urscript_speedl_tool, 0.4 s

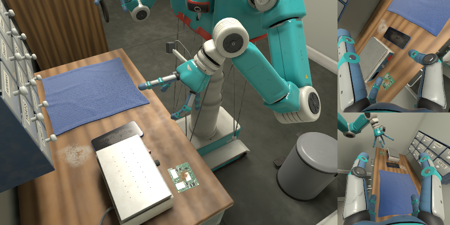R -196 311 861, 17 28 -94, -93 36 -6, 126, tips 0 -73 123, 72 0 123, 0 72 123, -72 0 123. L -7 426 436, -63 77 -13, -28 -7 96, 82, tips 0 48 123, 97 0 108, 0 -47 123, -97 0 108. Camera 586, -2 73 68, 100 2 0

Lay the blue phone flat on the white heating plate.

speedl(in_tool([0.000, 0.000, 0.000, 0.00, 0.00, 0.00]), a=5) # right
rq_move(0) # right
set_thumb([0.000, 0.000, 0.000]) # right
set_index([0.000, 0.000, 0.000]) # right
set_middle([0.000, 0.000, 0.000]) # right
set_ring([0.000, 0.000, 0.000]) # right
speedl(in_tool([0.102, 0.070, 0.149, 0.26, -0.59, -0.27]), a=5) # left
rq_move(87) # left
set_thumb([0.000, 0.000, 0.000]) # left
set_index([0.000, 0.000, 0.000]) # left
set_middle([0.000, 0.000, 0.000]) # left
set_ring([0.000, 0.000, 0.000]) # left
